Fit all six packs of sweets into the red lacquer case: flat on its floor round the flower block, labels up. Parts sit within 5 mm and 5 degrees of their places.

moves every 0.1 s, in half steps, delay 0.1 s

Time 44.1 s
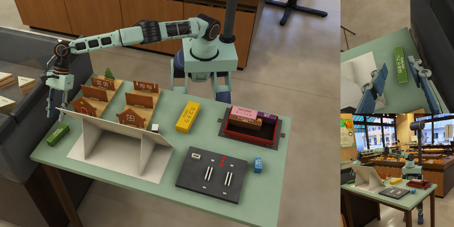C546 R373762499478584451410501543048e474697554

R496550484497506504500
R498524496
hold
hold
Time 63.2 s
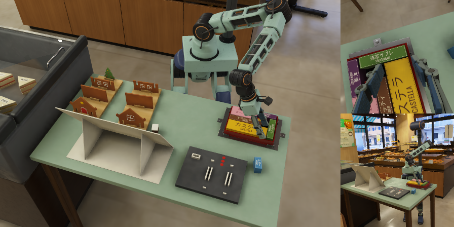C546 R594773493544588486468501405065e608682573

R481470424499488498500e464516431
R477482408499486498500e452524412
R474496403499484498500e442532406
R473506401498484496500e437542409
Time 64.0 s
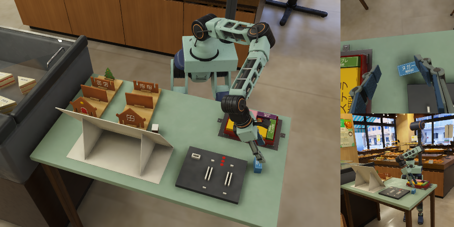C546 R584769457549587495488501401077e586694541

R500520491497500499500
R501508497497500499500
hold
hold
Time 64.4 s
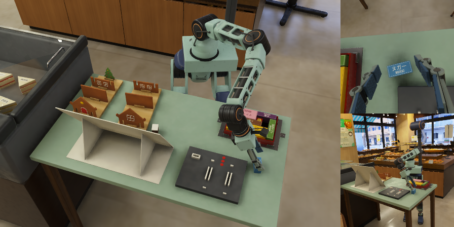C546 R584774454550587495489501401077e583697537

R498506501
R497512499
R497514499
R499512498
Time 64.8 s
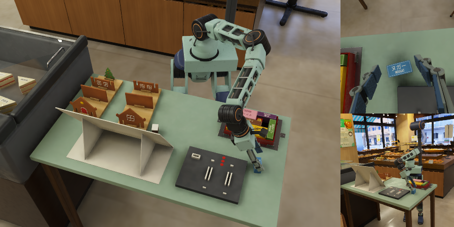C546 R583775454550587495489500401077e583698537

R499508498
hold
hold
R498500501498500501468
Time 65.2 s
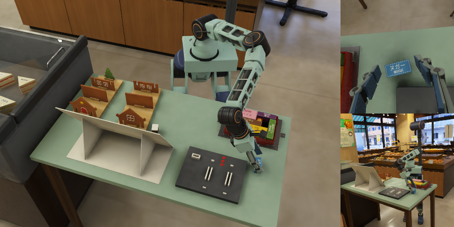C546 R583777454550587495489500401077e583699537

hold
hold
hold
hold
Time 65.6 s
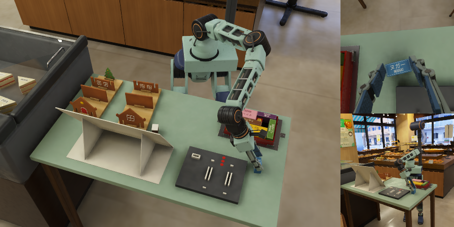C546 R583777454549587494489500401056e583699537

hold
hold
hold
R502482504
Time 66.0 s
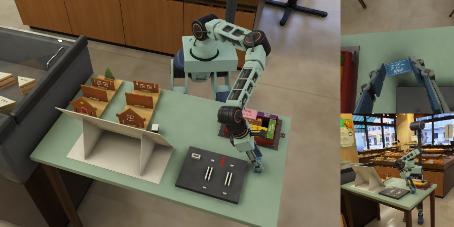C546 R583777454549587494489500401054e583699537

R504460512
R511446535500504500500
R518442561500508500500e544448554
R525450582501508502500e557446574
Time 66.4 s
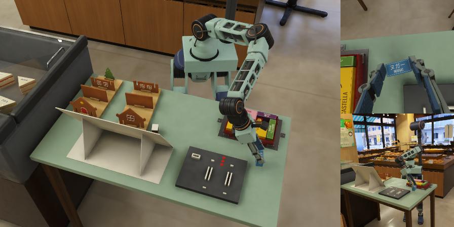C546 R585768459550586492486499401054e586693541

R528464592503508501500e557450583
R528478596503510501500e553454588
R530484601503510501500e547458595
R530490601503510501500e542462598
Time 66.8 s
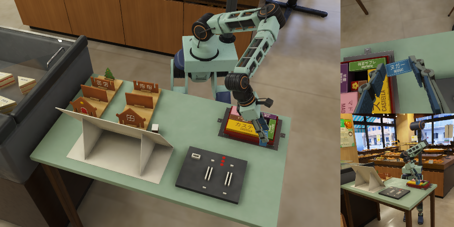C546 R591761480549586488478499402054e599681560

R530496601503510501500e536468599
R527504594503510501500e531476594
R525510582501508502500e523484583
R516516557e515494555
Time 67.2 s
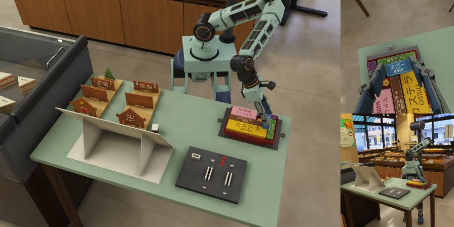C546 R598760501548586484470499404054e607674582

R510520531502502499500e510504524
R504514512502502499500
hold
hold
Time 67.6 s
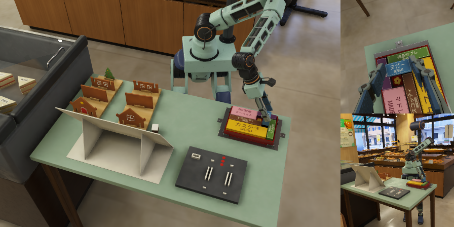C546 R600763507548586484469499405054e609673590

hold
R500512500
R500522500
R500522500
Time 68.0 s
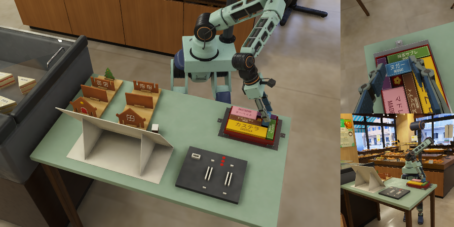C546 R600765507548587484469500405054e610674589

R500516500
R500514500
R500514500
R500518500
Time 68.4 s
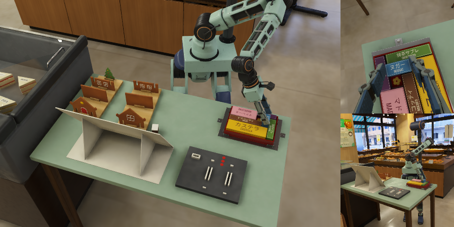C546 R600769507548587484469500405054e610675588

R500520500
R500518500
R500514500
hold
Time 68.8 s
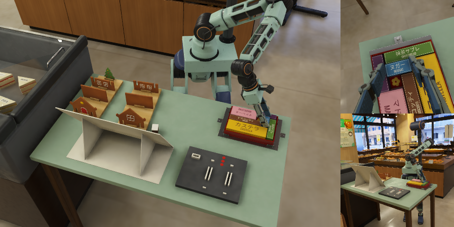C546 R600773507548586484469500405054e611677586

hold
hold
R500500500500500500510
hold
hold
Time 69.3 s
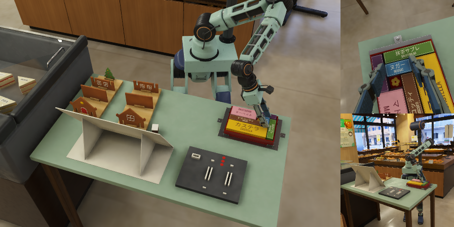C546 R600773507547587484469499405057e611677586

hold
hold
hold
R500486500
R498466501e497488511
